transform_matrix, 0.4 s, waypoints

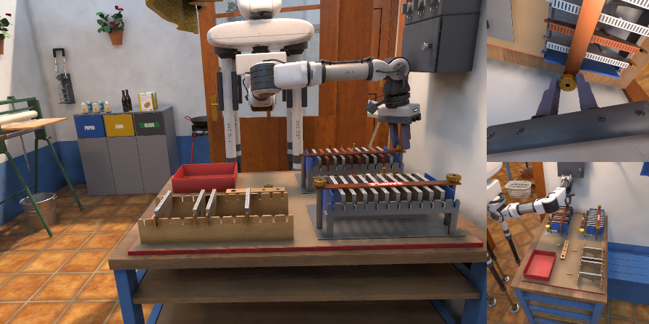R 614 410 140, 0 17 -99, -88 -47 -8, 27. Base. Camera 1578 -3 391, -96 -6 -29, -5 100 -5
matrix: 0.472 -0.882 0.000 0.614 -0.869 -0.466 0.165 0.410 -0.146 -0.078 -0.986 0.140; gripper: 0.027
base: 0.000 0.000 0.000

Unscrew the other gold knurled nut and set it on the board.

matrix: 0.654 -0.757 0.001 0.614 -0.746 -0.645 0.165 0.410 -0.124 -0.109 -0.986 0.139; gripper: 0.000
